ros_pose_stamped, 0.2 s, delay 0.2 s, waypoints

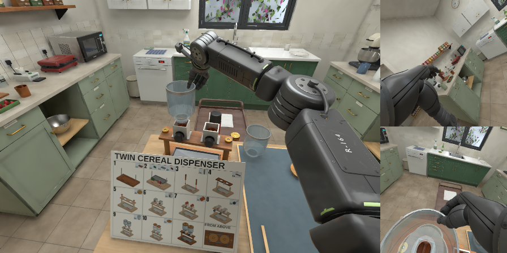R 733 -284 381, 25 36 -90, 67 -73 -10, 0, tips 13 36 105, 18 46 105, 4 44 105, -11 38 101, -23 42 92. L 575 329 451, 50 9 -86, -85 -15 -50, 81, tips 13 26 94, 17 -104 94, 3 -105 96, -10 -105 93, -25 -101 75. Base. Head -23 36. Camera 136 -34 655, 74 -31 -59, -39 -92 0
right_pose: {position: {x: 0.7329, y: -0.2837, z: 0.3813}, orientation: {x: -0.912, y: -0.344, z: -0.187, w: 0.127}}
right_gripper: {position: 0.0000}
right_thumb: {thumb_x: 0.0127, thumb_y: 0.0356, thumb_z: 0.1046}
right_index: {index_x: 0.0177, index_y: 0.0457, index_z: 0.1050}
right_middle: {middle_x: 0.0035, middle_y: 0.0442, middle_z: 0.1050}
right_ring: {ring_x: -0.0107, ring_y: 0.0377, ring_z: 0.1008}
right_little: {little_x: -0.0227, little_y: 0.0416, little_z: 0.0921}
left_pose: {position: {x: 0.5748, y: 0.3291, z: 0.4512}, orientation: {x: -0.739, y: 0.621, z: -0.167, w: 0.201}}
left_gripper: {position: 0.0806}
left_thumb: {thumb_x: 0.0130, thumb_y: 0.0259, thumb_z: 0.0940}
left_index: {index_x: 0.0174, index_y: -0.1041, index_z: 0.0943}
left_middle: {middle_x: 0.0029, middle_y: -0.1046, middle_z: 0.0955}
left_ring: {ring_x: -0.0100, ring_y: -0.1052, ring_z: 0.0926}
left_little: {little_x: -0.0248, little_y: -0.1009, little_z: 0.0750}
base: {forward: 0.0000, left: 0.0000, turn_left: 0.000}
head: {pan: -0.399, tilt: 0.629}

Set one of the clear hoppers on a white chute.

right_pose: {position: {x: 0.7317, y: -0.2814, z: 0.3715}, orientation: {x: -0.913, y: -0.338, z: -0.187, w: 0.128}}
right_thumb: {thumb_x: 0.0130, thumb_y: 0.0676, thumb_z: 0.0856}
right_index: {index_x: 0.0163, index_y: 0.0269, index_z: 0.0955}
right_middle: {middle_x: 0.0042, middle_y: 0.0360, middle_z: 0.0999}
right_ring: {ring_x: -0.0093, ring_y: 0.0341, ring_z: 0.0989}
right_little: {little_x: -0.0226, little_y: 0.0416, little_z: 0.0921}
left_pose: {position: {x: 0.5745, y: 0.3297, z: 0.4511}, orientation: {x: -0.739, y: 0.621, z: -0.166, w: 0.202}}
left_index: {index_x: 0.0175, index_y: -0.1044, index_z: 0.0942}
left_middle: {middle_x: 0.0030, middle_y: -0.1047, middle_z: 0.0964}
left_ring: {ring_x: -0.0104, ring_y: -0.1062, ring_z: 0.0919}
left_little: {little_x: -0.0249, little_y: -0.1003, little_z: 0.0750}
base: {forward: -0.0001, left: -0.0002, turn_left: 0.000}
